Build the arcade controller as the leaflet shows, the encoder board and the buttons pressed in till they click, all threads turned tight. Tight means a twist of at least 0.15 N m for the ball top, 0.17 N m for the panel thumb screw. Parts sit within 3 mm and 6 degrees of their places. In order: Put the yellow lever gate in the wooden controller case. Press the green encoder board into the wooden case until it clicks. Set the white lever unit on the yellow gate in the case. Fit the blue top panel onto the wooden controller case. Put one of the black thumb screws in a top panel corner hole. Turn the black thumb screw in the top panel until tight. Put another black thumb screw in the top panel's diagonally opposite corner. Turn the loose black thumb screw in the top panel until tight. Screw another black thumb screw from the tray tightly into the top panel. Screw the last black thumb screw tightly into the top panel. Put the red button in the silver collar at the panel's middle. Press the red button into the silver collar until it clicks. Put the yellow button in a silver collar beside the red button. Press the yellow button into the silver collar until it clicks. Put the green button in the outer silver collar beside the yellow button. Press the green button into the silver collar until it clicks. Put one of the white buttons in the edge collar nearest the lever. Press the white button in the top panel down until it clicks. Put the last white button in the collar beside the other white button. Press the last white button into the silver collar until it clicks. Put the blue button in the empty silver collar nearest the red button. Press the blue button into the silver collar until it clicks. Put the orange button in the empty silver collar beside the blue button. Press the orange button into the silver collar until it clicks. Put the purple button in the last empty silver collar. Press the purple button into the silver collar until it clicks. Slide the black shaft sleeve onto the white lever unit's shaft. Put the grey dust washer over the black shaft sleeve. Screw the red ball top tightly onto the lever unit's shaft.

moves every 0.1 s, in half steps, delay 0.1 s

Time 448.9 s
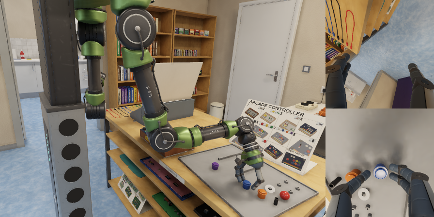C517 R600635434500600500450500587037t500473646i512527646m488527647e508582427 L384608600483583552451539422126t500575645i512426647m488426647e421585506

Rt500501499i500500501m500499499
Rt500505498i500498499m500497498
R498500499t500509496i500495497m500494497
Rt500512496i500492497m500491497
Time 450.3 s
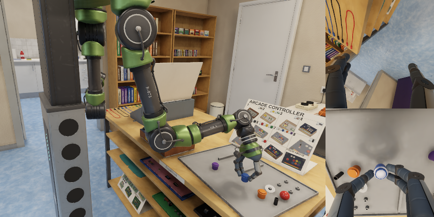C517 R597627437500600500446500584025t500480645i512522646m488522646e505583427 L384608600483583552451539422126t500575645i512426647m488426647e421585506

R402468599500466500500
R400474597499466502500
R399478599501466503500
R399480599502466501500
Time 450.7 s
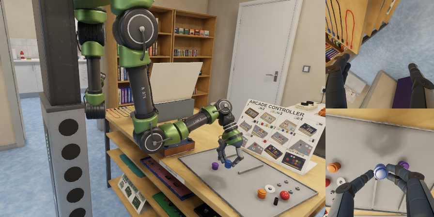C517 R582621452501600499432501574025t500480645i512522646m488522646e495585427 L384608600483583552451539422126t500575645i512426647m488426647e421585506

R398484601502466501500
R398486601502466501500
R399486602502466501500
R399488602501466503500
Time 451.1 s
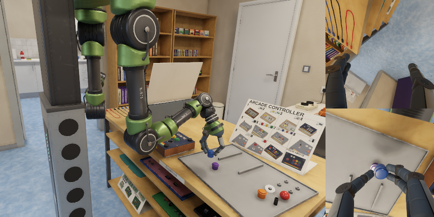C517 R565618469501600499420501560025t500480645i512522646m488522646e488585425 L384608600483583552451539422126t500575645i512426647m488426647e421585506

R399488602501466503500
R398488601501466503500
R398488601502466501500
R398490601502466501500
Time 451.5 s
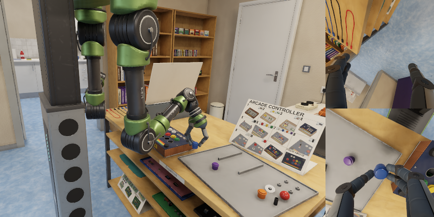C517 R549616485501600499410501543025t500480645i512522646m488522646e487585425 L384608600483583552451539422126t500575645i512426647m488426647e421585506

R398492601502464501500
R398496601503464502500
R398498604503466502500
R398502604501466503500
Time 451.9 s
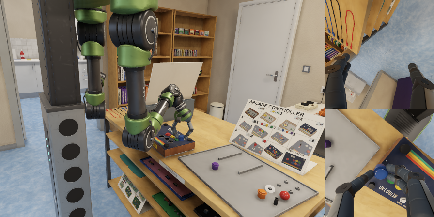C517 R533615502501600499403501525025t500480645i512522646m488522646e487585429 L384608600483583552451539422126t500575645i512426647m488426647e421585506

R401502600501466503500
R404504595502468501500
R419504579502474501500
R438504560502480501500
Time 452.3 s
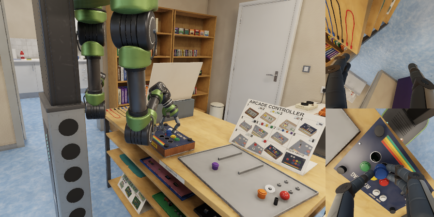C517 R517615518500600499400500506025t500480645i512522646m488522646e486584438 L384608600483583552451539422126t500575645i512426647m488426647e421585506

R464502534
R483500515502494501500
hold
hold
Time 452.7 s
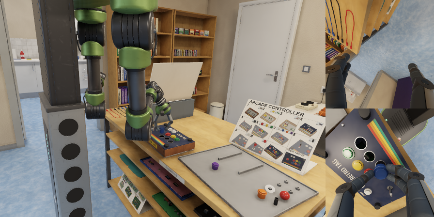C517 R509616526500600499400500498025t500480645i512522646m488522646e485583443 L384608600483583552451539422126t500575645i512426647m488426647e421585506

R499498497
hold
hold
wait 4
R500502500493500500500
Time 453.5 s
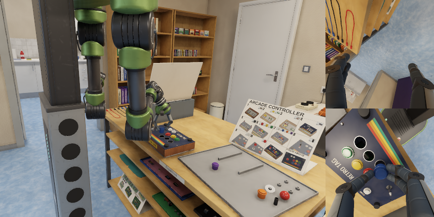C517 R509616526500600500400500497025t500480645i512522646m488522646e485583443 L384608600483583552451539422126t500575645i512426647m488426647e421585506

R499506502481500500500
R500512504469500500500t500509497i500491497
R501516506464500501500
R501520506467500500500
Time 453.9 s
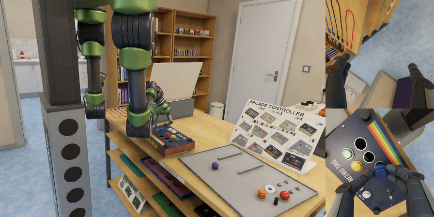C517 R509617527500599489400500497025t500479645i512522646m488521646e485582447 L384608600483583552451539422126t500575645i512426647m488426647e421585506

R501524503474500500500
R500522500484500499500
R499518497
R500510500
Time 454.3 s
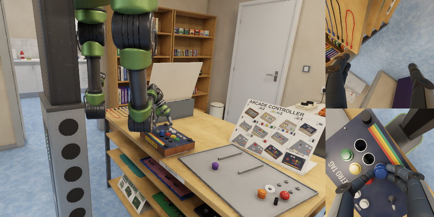C517 R509621527500597475400499498025t500479645i512522646m488521646e486579455 L384608600483583552451539422126t500575645i512426647m488426647e421585506

hold
R499500502
R499500502502500501500
R498500499513500501500
